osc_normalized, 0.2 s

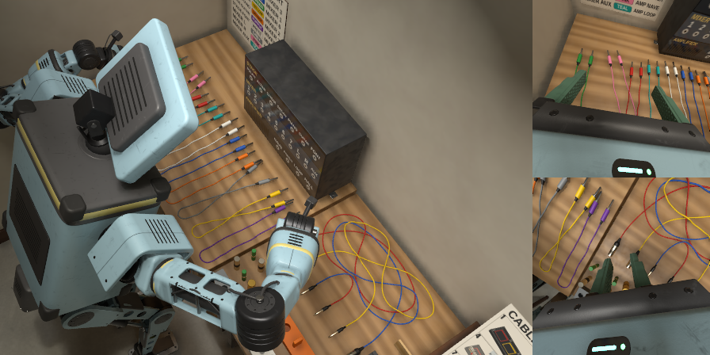R 474 -306 175, 26 27 -93, 70 -71 -1, 30. L 381 482 191, 81 -6 -58, -8 -100 0, 110. Base. Camera -11 -792 1519, 32 43 -84, 84 -53 5

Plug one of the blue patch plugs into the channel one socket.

[0.000, 0.000, 0.000, 0.000, 0.000, 0.000, 0.46, 0.100, -0.144, -0.050, -0.001, 0.057, 0.027, -0.27, 0.000, 0.000, 0.000]
